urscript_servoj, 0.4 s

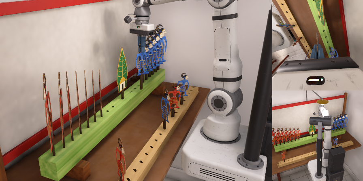R joints 12 3 99 1 79 -88, 475 -84 1152, -1 2 -100, 97 -24 -1, 2. Torso joints 447. Base. Camera -90 1073 1468, 42 -82 -38, -89 -46 0
servoj([0.2084, 0.0450, 1.7332, 0.0151, 1.3750, -1.5360])
rq_move(251)
set_torso([0.447])
set_base([0.000, 0.000, 0.0000])

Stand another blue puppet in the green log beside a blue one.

servoj([0.3564, 0.2238, 1.5304, 0.0066, 1.3885, -1.4152])
rq_move(255)
